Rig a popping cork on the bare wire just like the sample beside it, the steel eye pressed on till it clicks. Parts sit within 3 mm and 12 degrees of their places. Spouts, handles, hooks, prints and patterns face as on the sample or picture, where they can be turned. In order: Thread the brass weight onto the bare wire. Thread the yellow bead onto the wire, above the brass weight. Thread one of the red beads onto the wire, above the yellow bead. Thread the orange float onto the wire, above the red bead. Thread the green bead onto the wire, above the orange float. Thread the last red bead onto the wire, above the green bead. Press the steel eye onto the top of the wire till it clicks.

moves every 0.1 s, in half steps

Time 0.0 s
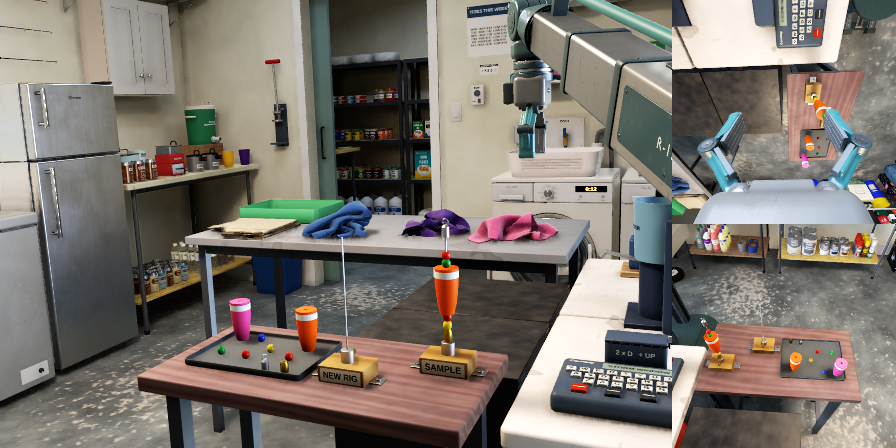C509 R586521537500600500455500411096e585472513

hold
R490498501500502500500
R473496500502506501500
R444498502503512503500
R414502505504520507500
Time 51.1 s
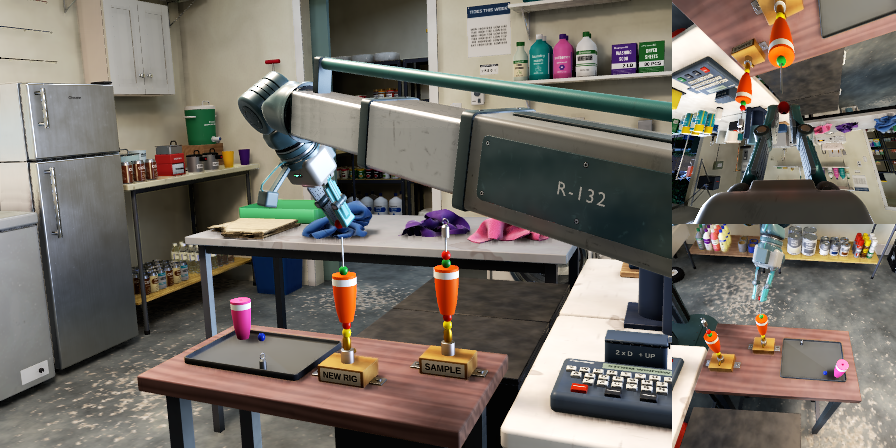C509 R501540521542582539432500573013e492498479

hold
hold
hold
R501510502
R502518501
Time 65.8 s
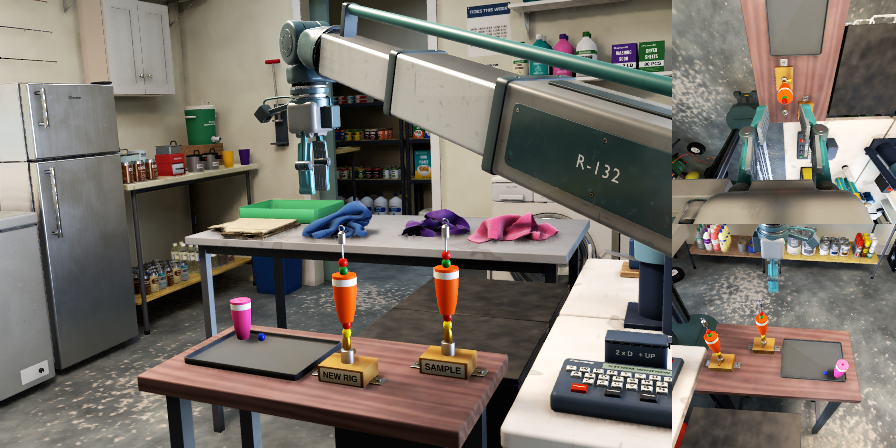C509 R491527526500600500545500589040e502477504

hold
hold
hold
hold
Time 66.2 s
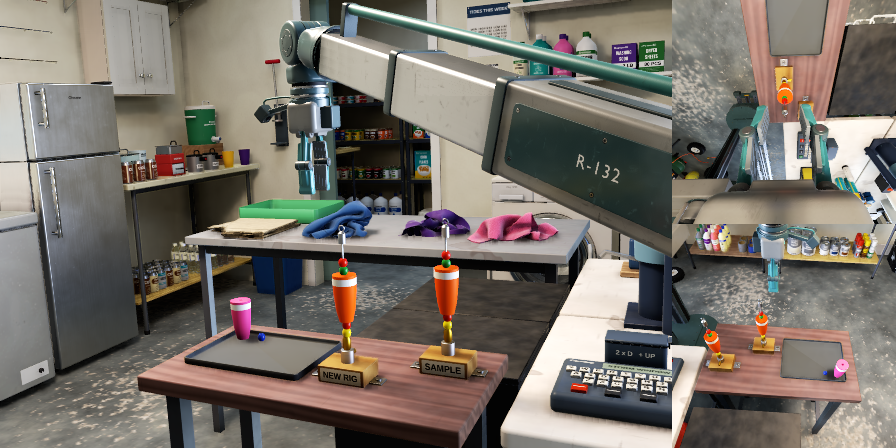C509 R491527526500600500545500589040e502477504

done
